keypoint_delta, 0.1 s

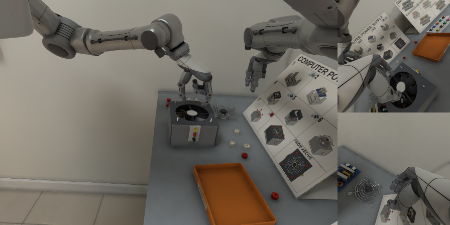R 322 285 721, 0 100 0, 15 0 99, 30, tips 15 28 134, 26 73 135, 7 74 135, -11 44 71. L 100 307 611, 0 100 0, -97 0 23, 31, tips 13 -18 134, 17 -84 135, 7 -48 80, -11 -43 71. Base. Camera 438, 3 50 86, 100 -7 0

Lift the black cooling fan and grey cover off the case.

R500500500500500496501500505t500500500i500499500m500500500r500500500 L500509501496500501505500499t500500500m500500500r501500500 B500500500
